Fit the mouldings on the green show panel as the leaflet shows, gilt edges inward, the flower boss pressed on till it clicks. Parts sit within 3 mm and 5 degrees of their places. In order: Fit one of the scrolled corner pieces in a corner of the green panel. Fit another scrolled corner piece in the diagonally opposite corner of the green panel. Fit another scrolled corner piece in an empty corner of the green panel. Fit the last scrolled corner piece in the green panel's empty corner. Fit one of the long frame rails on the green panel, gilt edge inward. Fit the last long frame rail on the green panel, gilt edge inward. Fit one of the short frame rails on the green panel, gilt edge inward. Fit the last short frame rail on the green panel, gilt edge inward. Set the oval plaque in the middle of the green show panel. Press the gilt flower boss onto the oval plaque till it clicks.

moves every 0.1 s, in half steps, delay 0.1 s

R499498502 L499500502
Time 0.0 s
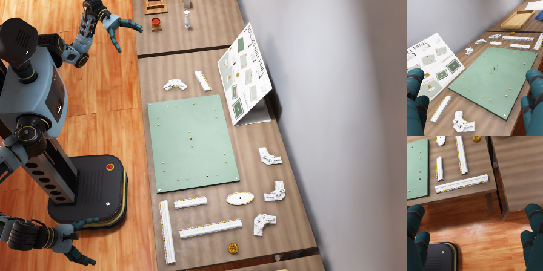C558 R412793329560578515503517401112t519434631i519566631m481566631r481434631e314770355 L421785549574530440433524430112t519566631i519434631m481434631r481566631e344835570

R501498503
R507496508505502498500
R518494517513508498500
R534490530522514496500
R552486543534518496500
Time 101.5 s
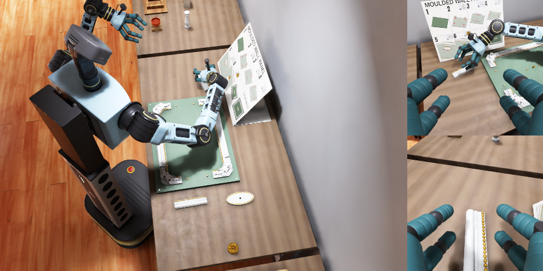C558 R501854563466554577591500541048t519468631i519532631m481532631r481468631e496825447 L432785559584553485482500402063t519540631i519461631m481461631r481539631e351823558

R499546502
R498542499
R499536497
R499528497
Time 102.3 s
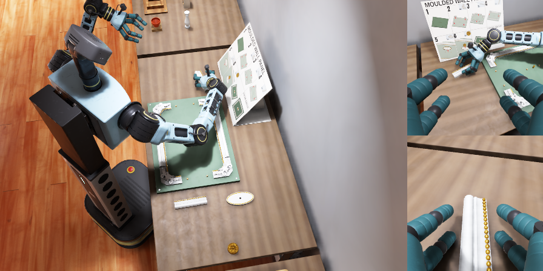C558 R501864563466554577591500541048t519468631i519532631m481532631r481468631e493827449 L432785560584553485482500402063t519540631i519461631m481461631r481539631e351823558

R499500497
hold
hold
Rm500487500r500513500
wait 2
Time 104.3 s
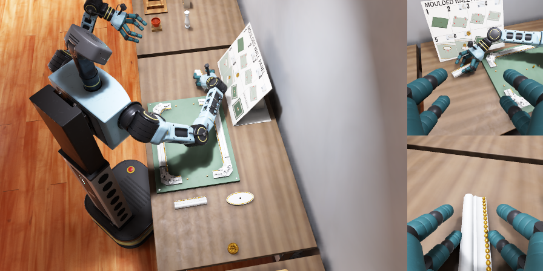C558 R501860563466554577591501540048t519468631i519532631m481523632r481476632e494826448 L432785560584553485482500402063t519540631i519461631m481461631r481539631e351823558

R494430499500506500500
R483440502500516500500
R473456504500526500500e510498478
R461474504500536500500
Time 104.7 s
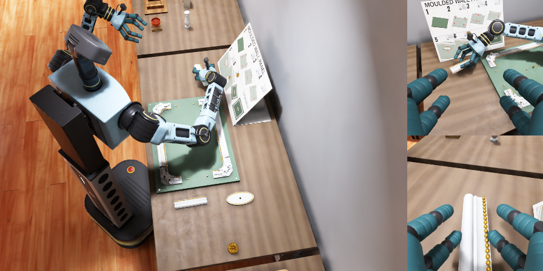C558 R500850563470554578594500535048t519468631i519532631m481523632r481476632e497825446 L432785559584553485482500402063t519540631i519461631m481461631r481539631e351823558

R453486507502542501500
R449494507502546501500
R445496509502548501500
R445498509502550501500
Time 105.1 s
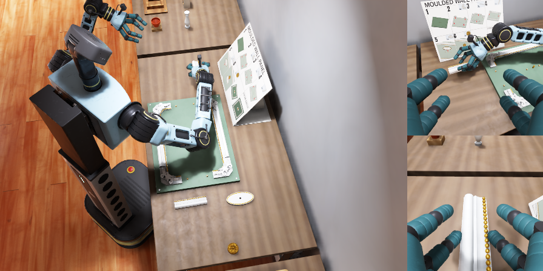C558 R493848565489555583599500513048t519468631i519532631m481523632r481476632e493829443 L432785559584553485482500402063t519540631i519461631m481461631r481539631e351823558

R448498508503552499500
R450498509503552499500
R451498508503552499500
R451498508500552500500
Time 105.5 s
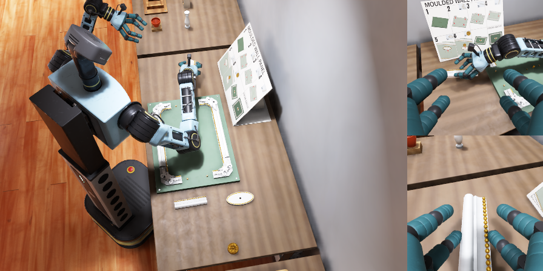C558 R485848567513554583599500484049t519468631i519532631m481523632r481476632e480837447 L432785560583553485482500402063t519540631i519461631m481461631r481539631e351823558

R451500508500552500500
R450500509500552500500
R448500508500552500500
R452500506500548500500e425496551
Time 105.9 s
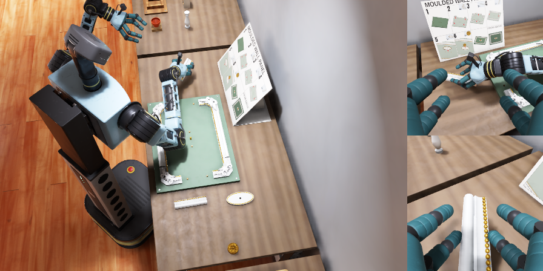C558 R477848568536554576590501457049t519468631i519532631m481523632r481476632e464841455 L431785560583553485482500402063t519540631i519461631m481461631r481539631e351823558

R457500504498542499500e449488548
R469500504498530499500e474484540
R478498502501520498500e490486531
R488498501501512498500e498490517
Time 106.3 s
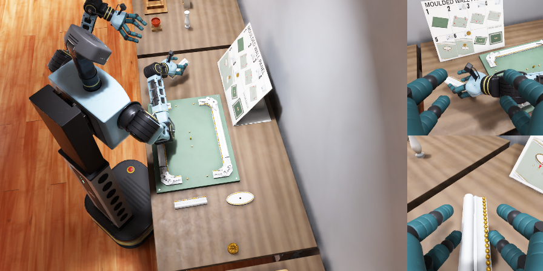C558 R471848569552554566578500438049t519468631i519532631m481523632r481476632e458839461 L431785560584553485482500402063t519540631i519461631m481461631r481539631e351823558

R495498497500506500500
hold
hold
hold
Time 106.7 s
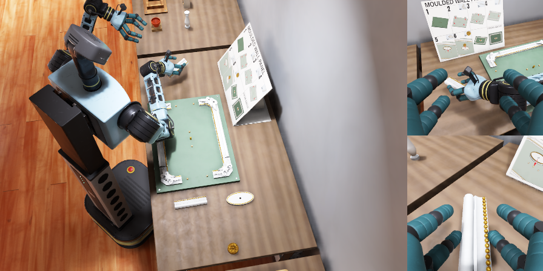C558 R470848570555554564576500435049t519468631i519532631m481523632r481476632e458838462 L431785560584553485482500402063t519540631i519461631m481461631r481539631e351823558

R501500498
hold
Re520494506
Re536488508
Re541486508
hold
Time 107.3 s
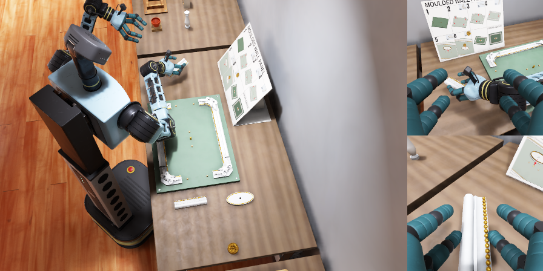C558 R470848570555554564576500435049t519468631i519532631m481523632r481476632e462837463 L431785560584553485482500402063t519540631i519461631m481461631r481539631e351823558

hold
hold
hold
B499501498
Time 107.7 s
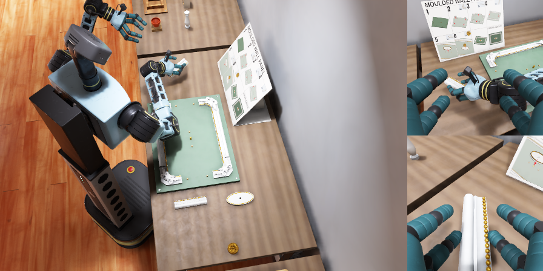C558 R470848570555554564576500435049t519468631i519532631m481523632r481476632e463837463 L431785560584553485482500402063t519540631i519461631m481461631r481539631e351823558

B497504491
B495510479
B492517466
B489522455
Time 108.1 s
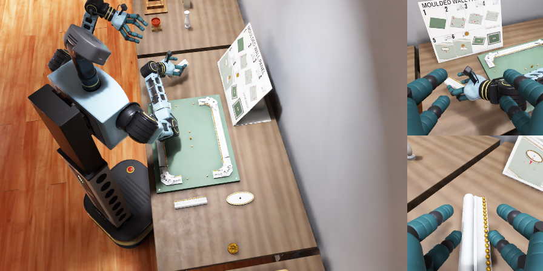C558 R472848567557554562573500432049t519468631i519532631m481523632r481476632e459837460 L433785558583553481478500402063t519540631i519461631m481461631r481539631e352823561

B486527445
B484531437
B483535431
B482537426
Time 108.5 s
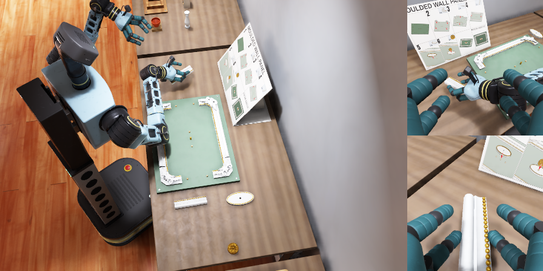C558 R477848555567554551560500420049t519468631i519532631m481523632r481476632e445837452 L437785553578553467462500408063t519540631i519461631m481461631r481539631e359823571

B482538423
B482538423
B483537426
B483534430
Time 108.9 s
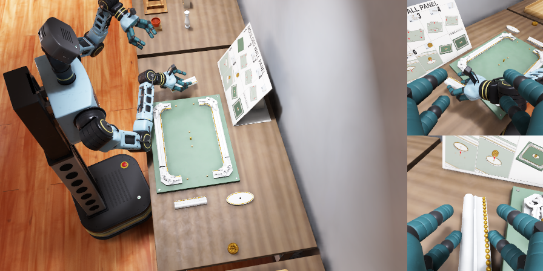C558 R481848538577554534541500409049t519468631i519532631m481523632r481476632e426837445 L441785546569553450442500419063t519540631i519461631m481461631r481539631e369823581

B485531436
B486528443
B488523453
B491518464
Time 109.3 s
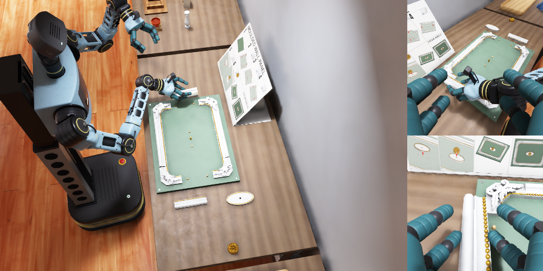C558 R481848525582554519523500403049t519468631i519532631m481523632r481476632e411837443 L444785539558553438427500431063t519540631i519461631m481461631r481539631e378823586

B494512476
B497505488
hold
hold
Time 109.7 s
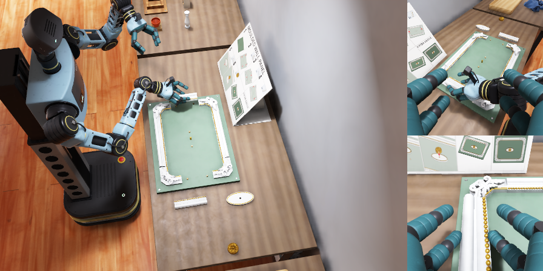C558 R480848520583554514517500401049t519468631i519532631m481523632r481476632e407837443 L444785537554553435423500436063t519540631i519461631m481461631r481539631e381823587

hold
hold
R498506499499500497500
R499516497501500494500
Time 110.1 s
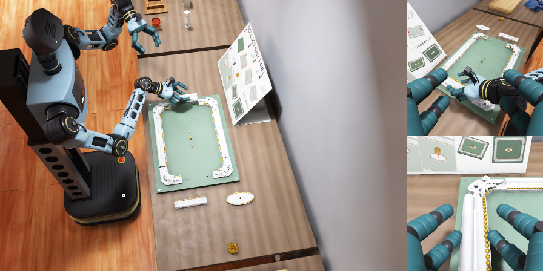C558 R480848520583554514517500401049t519468631i519532631m481523632r481476632e407837443 L444785537555553435423500436063t519540631i519461631m481461631r481539631e381823587

R500526496500502491500
R500530496501502489500
R499526497
R499520497501500494500
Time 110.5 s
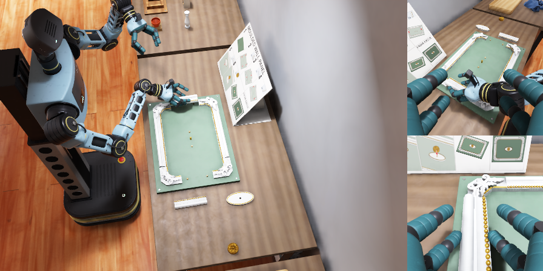C558 R481853520586550513516499401049t519468631i519532631m481523632r481476632e406838442 L444785537555553435423500436063t519540631i519461631m481461631r481539631e381823587

hold
hold
hold
hold
